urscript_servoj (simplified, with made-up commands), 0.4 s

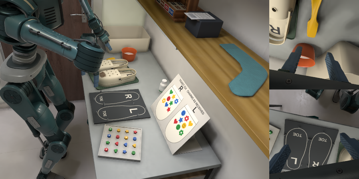R joints 82 25 -110 125 -110 76 -117, 287 -59 198, 0 0 -100, -64 76 0, 110. L joints 70 85 -122 118 16 -49 106, 335 451 118, 43 27 -86, -52 86 1, 52. Torso joints 456. Base. Camera 447 -985 868, 6 79 -61, 99 0 10
right: servoj([1.4338, 0.4400, -1.9190, 2.1817, -1.9152, 1.3196, -2.0339])
right: rq_move(0)
left: servoj([1.2218, 1.4912, -2.1289, 2.0649, 0.2724, -0.8516, 1.8494])
left: rq_move(133)
set_torso([0.456])
set_base([0.000, 0.000, 0.0000])

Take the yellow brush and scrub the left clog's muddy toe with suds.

left: servoj([1.2212, 1.4919, -2.1291, 2.0658, 0.2692, -0.8514, 1.8515])
set_base([0.012, 0.004, -0.0176])
